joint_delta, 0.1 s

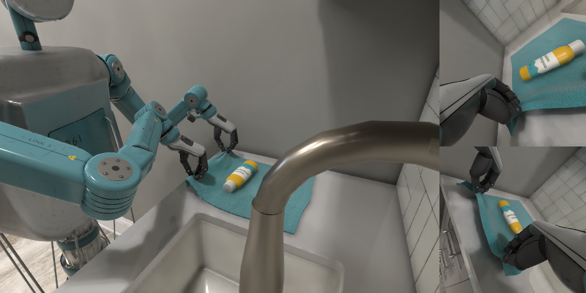R joints 69 -5 -88 102 27 -101 88, 375 122 52, 1 0 -100, 99 17 1, 2, tips 17 37 125, 23 52 126, 5 55 126. L joints 12 28 2 128 23 -95 18, 440 315 51, 1 0 -100, -100 -6 -1, 1, tips 18 -41 122, 22 -57 125, 4 -57 125. Torso joints 358. Base. Camera 583 -501 460, -18 88 -43, 98 19 -1

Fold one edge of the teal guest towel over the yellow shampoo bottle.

R565512494507540516517498t502529486i495480490m500489494 L558495480498494473510499t501478490i498517493m500509496 B500500500
